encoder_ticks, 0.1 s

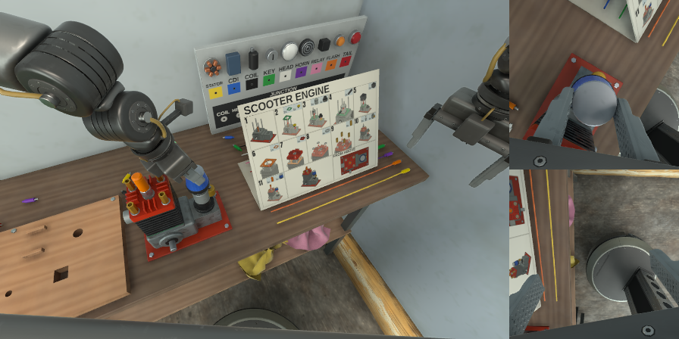R joints 140 46 -131 125 -70 25 -150, 428 -341 266, 0 0 -100, -76 -65 0, 110. L joints 113 35 -109 137 -60 -7 -36, 433 156 188, 23 -25 -94, -73 -69 0, 42. Torso joints 742. Base. Camera 125 3 607, 61 3 -79, 5 -100 0
3638,2569,554,3466,1255,2337,345,110,3337,2441,804,3608,1360,1965,1642,42,742,0,0,2048

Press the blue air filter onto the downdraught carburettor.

3638,2569,554,3466,1255,2337,345,110,3336,2438,787,3609,1372,1952,1639,31,742,0,0,2048
